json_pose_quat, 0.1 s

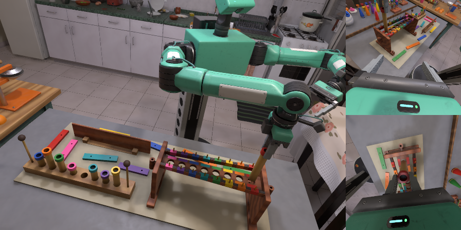R 709 -120 329, 0 0 -100, 87 -50 0, 33. L 544 188 358, 6 -81 -59, -100 -7 0, 110. Base. Camera 1070 -603 811, -75 29 -60, 29 95 10
{"right": {"position": [0.709, -0.120, 0.329], "rotation": [0.001, 0.865, 0.501, -0.001], "gripper": 0.033}, "left": {"position": [0.544, 0.188, 0.358], "rotation": [0.311, 0.652, -0.606, 0.333], "gripper": 0.110}, "base": [0.000, 0.000, 0.000]}

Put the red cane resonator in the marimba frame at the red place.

{"right": {"position": [0.711, -0.120, 0.326], "rotation": [-0.003, 0.863, 0.505, -0.002], "gripper": 0.027}, "left": {"rotation": [0.310, 0.652, -0.606, 0.332]}}
